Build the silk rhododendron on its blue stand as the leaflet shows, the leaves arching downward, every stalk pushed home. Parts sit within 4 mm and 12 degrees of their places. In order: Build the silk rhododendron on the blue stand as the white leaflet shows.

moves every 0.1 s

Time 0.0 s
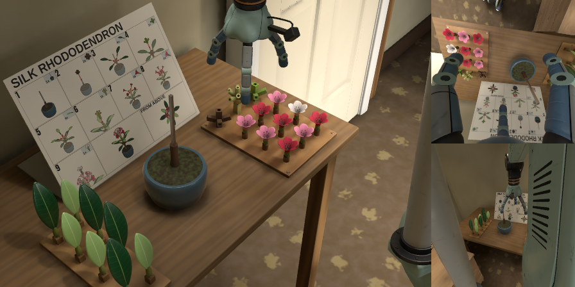C542 R516679503501600500410500456142t500418647i571541647m429541647e594585482

hold
R500496500
R499489501e500489500
R499484501e498480499
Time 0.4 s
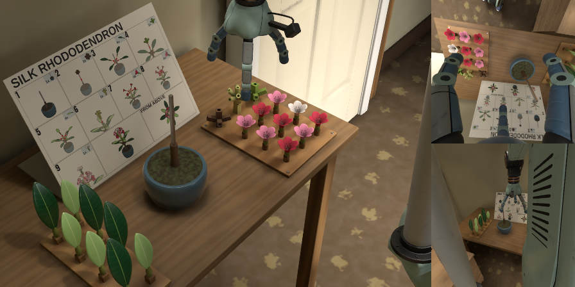C542 R516676503501600500410500455142t500418647i571541647m429541647e595584482

R499484502e498478499
R500495501e498487500
R501500498
hold
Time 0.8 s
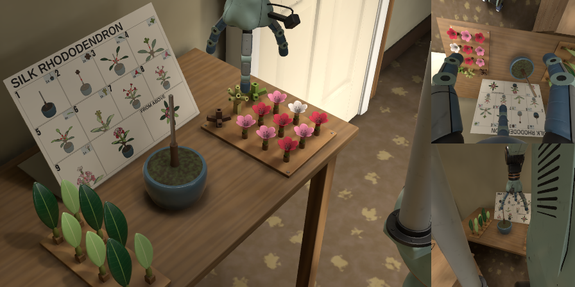C542 R516673504501600500410500455142t500418647i571541647m429541647e594577482

R501500498
hold
hold
hold
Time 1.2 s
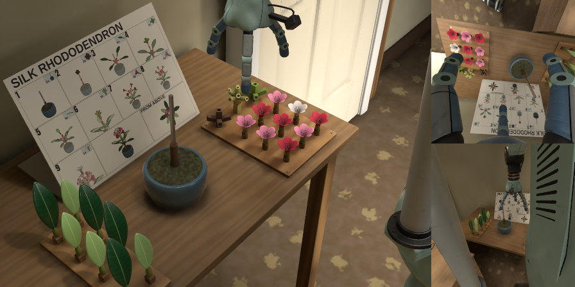C542 R516673503501600500410500455142t500418647i571541647m429541647e594578482

B501503502
B502507505
B503512508
B504515510
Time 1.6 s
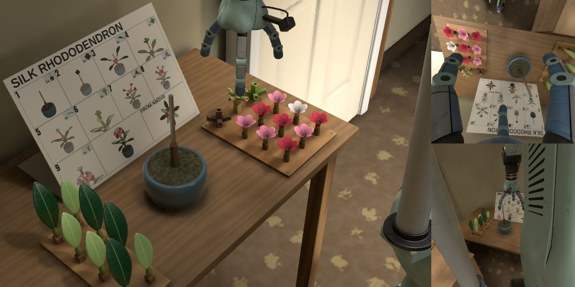C542 R512672501500600500411500454142t500418647i571541647m429541647e591578481

B506518512
B507522514
B507525516
B507528518
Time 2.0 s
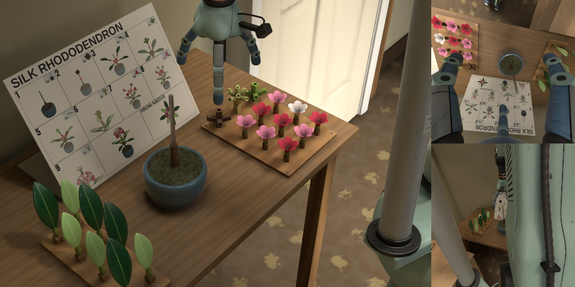C542 R501673494500600500413500450142t500418647i571541647m429541647e581578478

R499500499 B508530519
B509532521
B510534522
B510536524
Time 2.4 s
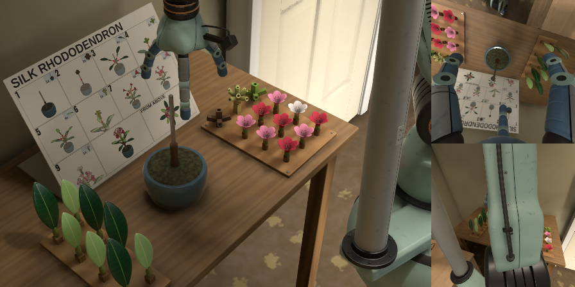C542 R485672483500600500417500445142t500418647i571541647m429541647e567578472

B510537524
B510538525
B510539525
B511539526
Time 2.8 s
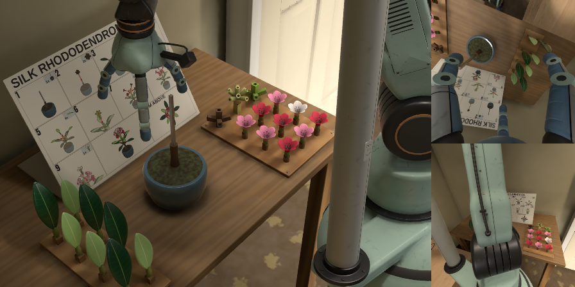C542 R467672469501600500421500438142t500418647i571541647m429541647e550578464

B511539526
B510538525
B510537524
B510536523
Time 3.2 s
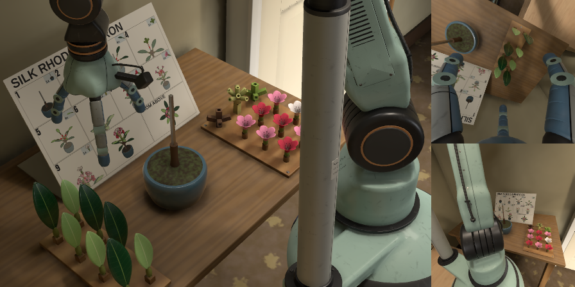C542 R451672453501600500426500433142t500418647i571541647m429541647e533578455

B509534522
B509532521
B509530520
B508527518
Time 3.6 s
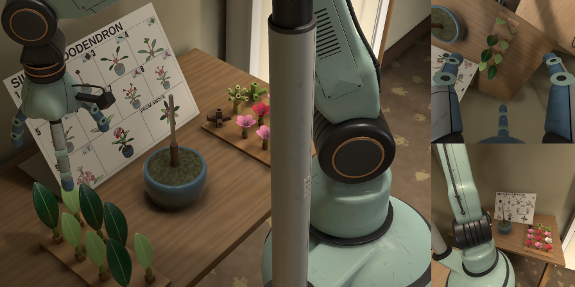C542 R438673439501600500430501428142t500418647i571541647m429541647e520578446

B507524516
B506521514
B505518512
B504515510
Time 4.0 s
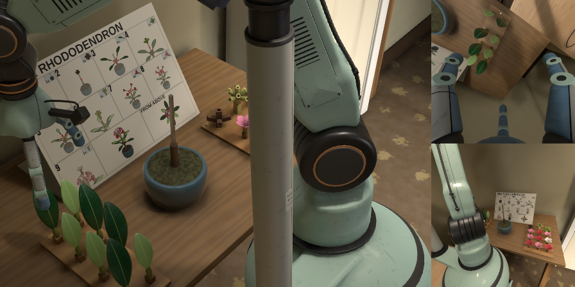C542 R431673430501600500433500425142t500418647i571541647m429541647e512578440

B503511507
B502507505
B501503502
hold
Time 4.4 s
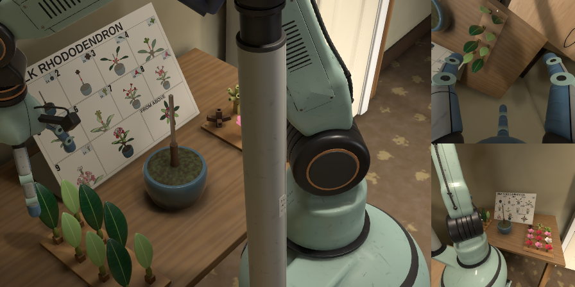C542 R428672427501600500434500425142t500418647i571541647m429541647e509578438

hold
hold
hold
R498504508t500502500i498499500m502499500
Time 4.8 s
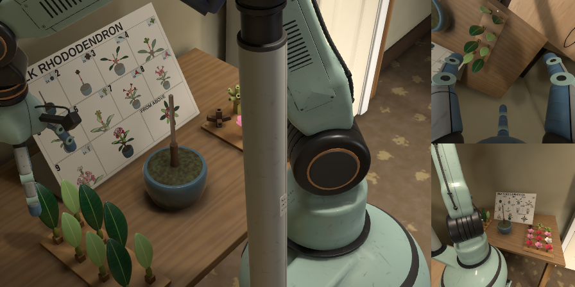C542 R429672428501600500434500425142t500418647i571541647m429541647e509578438

R497508519500501500500t500512500i490494500m510494500
R496514536i490494500m510494500
R496519549499502499500t500510499i491495499m509495499
R499522557499503499500t500507499i491495499m509495499
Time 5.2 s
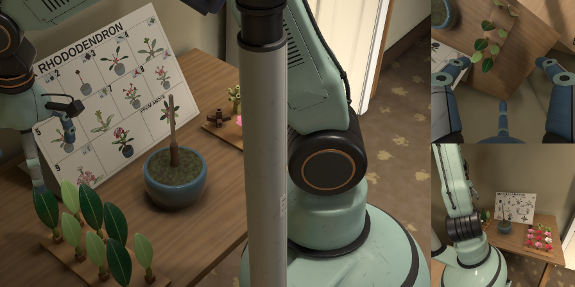C542 R427678442501600499433500426122t500431647i560534647m440534647e505579442

R502523560500503500500t500505500i490495500m510495500
R507522559500502500500t500505500i489494500m511494500
R510522559500502500500t500506500i489494500m511494500
R514522559501503500500t500508500i490494500m510494500
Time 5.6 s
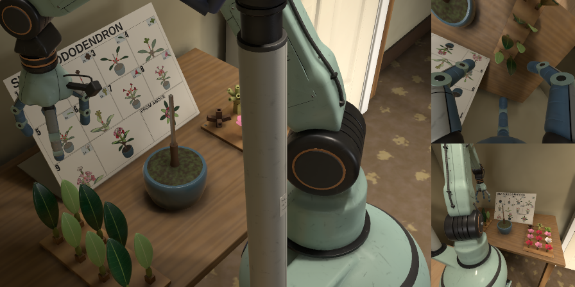C542 R430689471502600497430499429095t500439646i546527646m454527646e502582450

R517522559501503500500t500508500i490494500m510494500
R521521558501503500500t500509500i490494500m510494500
R524521557501503500500t500509500i490494500m510494500
R528520554501503500500t500509500i490494500m510494500
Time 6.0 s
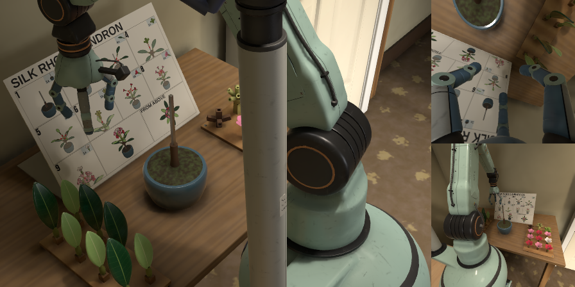C542 R439699496501600497427499432070t500450646i534520647m466520647e500585461

R531520552501503500500t500512500i490494500m510494500
R535519551501503500500t500512500i490494500m510494500
R538519550501503500500t500512500i491495500m509495500
R540519547501503500500t500512500i496497500m505497500
